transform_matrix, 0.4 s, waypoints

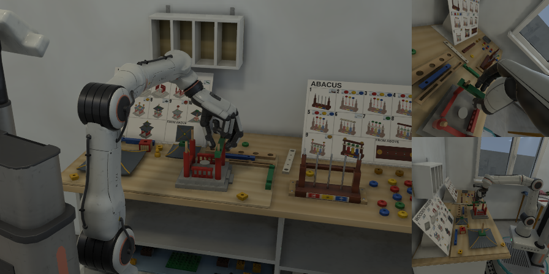R 581 -37 143, -1 -3 -100, 39 -92 2, 31, tips 21 41 176, 33 92 178, 9 93 178, -14 58 85, -31 57 76. Base. Camera -636 -694 751, 79 46 -39, 51 -86 1
matrix: 0.919 0.395 -0.007 0.581 0.394 -0.919 -0.026 -0.037 -0.017 0.021 -1.000 0.143; gripper: 0.031; thumb: 0.021 0.041 0.176; index: 0.033 0.092 0.178; middle: 0.009 0.093 0.178; ring: -0.014 0.058 0.085; little: -0.031 0.057 0.076
base: 0.000 0.000 0.000

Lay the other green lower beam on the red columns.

matrix: 0.915 0.402 -0.007 0.585 0.402 -0.915 -0.016 -0.044 -0.013 0.012 -1.000 0.171; middle: 0.009 0.092 0.178; ring: -0.014 0.056 0.091; little: -0.030 0.056 0.084
